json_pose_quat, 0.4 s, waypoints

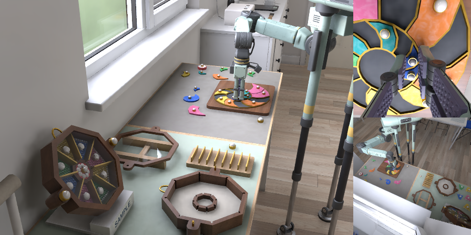R 263 411 45, 0 0 -100, -74 67 0, 16. Base. Camera -1047 1415 756, 79 -42 -45, -47 -88 0
{"arm": {"position": [0.263, 0.411, 0.045], "rotation": [0.000, 0.405, -0.914, 0.000], "gripper": 0.016}, "base": [0.000, 0.000, 0.000]}

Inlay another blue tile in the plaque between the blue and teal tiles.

{"arm": {"position": [0.304, 0.427, 0.079], "rotation": [0.000, 0.303, -0.953, 0.000], "gripper": 0.030}}
